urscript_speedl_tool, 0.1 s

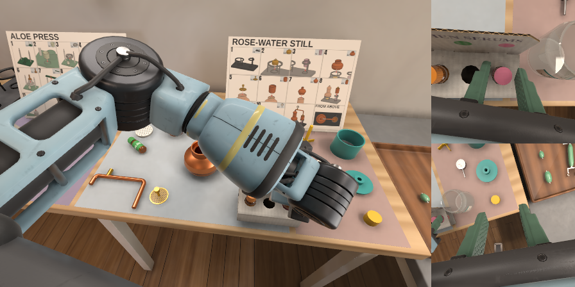R 427 227 177, 8 91 41, 98 1 -22, 43. L 177 442 252, 14 87 47, 96 0 -29, 34. Base. Head 18 46. Camera 1321, 0 72 69, 100 0 0

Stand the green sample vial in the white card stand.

speedl(in_tool([0.000, 0.000, 0.000, 0.00, 0.00, 0.00]), a=5) # right
rq_move(155) # right
speedl(in_tool([0.107, -0.067, -0.170, 0.03, -0.22, -0.38]), a=5) # left
rq_move(176) # left
set_base([0.000, 0.000, 0.00])
set_head([0.00, 0.00])
